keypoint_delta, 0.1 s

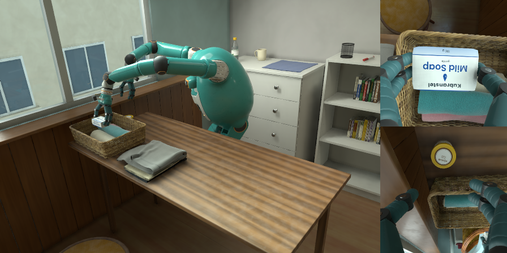R -457 598 1932, -21 95 -23, 74 0 -67, 77, tips 0 -48 145, 12 46 147, -12 46 147. L -521 612 1545, -28 91 -30, -75 -1 67, 87, tips 0 54 145, 12 -50 147, -12 -49 147. Base. Camera 1557, -2 40 92, 100 6 0

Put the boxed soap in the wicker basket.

R500502500497500503504501497t500496500i500504500m500504500 L500502499512499491490499510t500488500i500511500m500511500 B500500500
